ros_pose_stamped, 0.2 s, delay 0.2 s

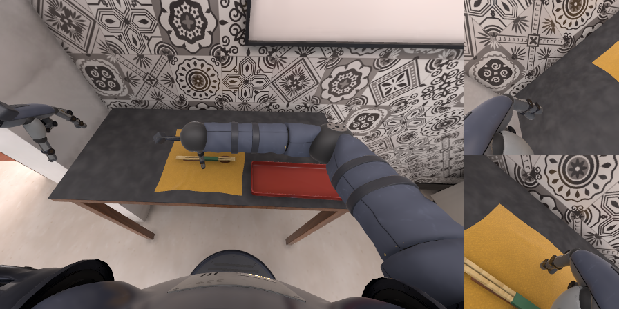R 497 123 52, 0 0 -100, 100 3 0, 96, tips 15 -12 123, 23 103 125, 7 106 125, -10 41 66, -22 39 59. L 406 466 203, 0 0 -100, -100 0 0, 96, tips 15 12 123, 24 -105 124, 6 -106 125, -10 -40 66, -21 -39 60. Base. Head 3 53. Camera 124 4 545, 60 3 -80, 5 -100 0
right_pose: {position: {x: 0.4972, y: 0.1226, z: 0.0525}, orientation: {x: 0.696, y: 0.718, z: 0.000, w: 0.001}}
right_gripper: {position: 0.0960}
right_thumb: {thumb_x: 0.0151, thumb_y: -0.0120, thumb_z: 0.1230}
right_index: {index_x: 0.0235, index_y: 0.1035, index_z: 0.1251}
right_middle: {middle_x: 0.0066, middle_y: 0.1060, middle_z: 0.1250}
right_ring: {ring_x: -0.0098, ring_y: 0.0406, ring_z: 0.0658}
right_little: {little_x: -0.0217, little_y: 0.0393, little_z: 0.0593}
left_pose: {position: {x: 0.4061, y: 0.4663, z: 0.2029}, orientation: {x: 0.707, y: -0.707, z: 0.000, w: 0.000}}
left_gripper: {position: 0.0960}
left_thumb: {thumb_x: 0.0151, thumb_y: 0.0123, thumb_z: 0.1230}
left_index: {index_x: 0.0240, index_y: -0.1054, index_z: 0.1244}
left_middle: {middle_x: 0.0059, middle_y: -0.1062, middle_z: 0.1253}
left_ring: {ring_x: -0.0100, ring_y: -0.0402, ring_z: 0.0663}
left_little: {little_x: -0.0211, little_y: -0.0393, little_z: 0.0600}
base: {forward: 0.0000, left: 0.0000, turn_left: 0.000}
head: {pan: 0.052, tilt: 0.930}

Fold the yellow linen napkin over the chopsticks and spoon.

right_pose: {position: {x: 0.4875, y: 0.1141, z: 0.0533}, orientation: {x: 0.653, y: 0.757, z: 0.000, w: 0.001}}
right_gripper: {position: 0.0671}
right_thumb: {thumb_x: 0.0153, thumb_y: 0.0099, thumb_z: 0.1243}
right_index: {index_x: 0.0233, index_y: 0.0913, index_z: 0.1248}
right_middle: {middle_x: 0.0066, middle_y: 0.0879, middle_z: 0.1252}
right_little: {little_x: -0.0215, little_y: 0.0393, little_z: 0.0595}
left_pose: {position: {x: 0.4037, y: 0.4498, z: 0.1922}, orientation: {x: 0.666, y: -0.746, z: 0.000, w: 0.001}}
left_gripper: {position: 0.0693}
left_thumb: {thumb_x: 0.0151, thumb_y: -0.0064, thumb_z: 0.1242}
left_index: {index_x: 0.0239, index_y: -0.0856, index_z: 0.1256}
left_middle: {middle_x: 0.0059, middle_y: -0.0887, middle_z: 0.1253}
left_ring: {ring_x: -0.0101, ring_y: -0.0402, ring_z: 0.0662}
left_little: {little_x: -0.0216, little_y: -0.0393, little_z: 0.0600}
